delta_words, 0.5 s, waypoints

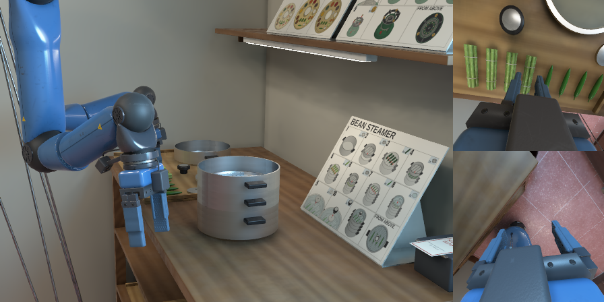R -138 408 1081, 13 98 -12, -32 -7 -95, 94. L -221 501 1950, 17 98 5, 31 0 -95, 31. Base. Camera 559, 0 23 97, 100 -1 0

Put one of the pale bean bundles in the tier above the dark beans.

R right 0 L left 2 down 30 near 1 tipaway 0 B500500500
